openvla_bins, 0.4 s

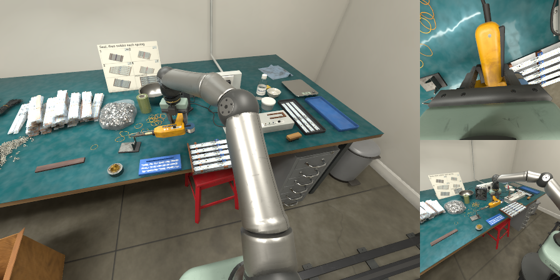R -144 -82 837, 7 68 73, 99 3 -12, 57. Base. Camera 640, 0 -72 -70

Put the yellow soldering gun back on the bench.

93 162 165 116 118 154 109 128 128 128
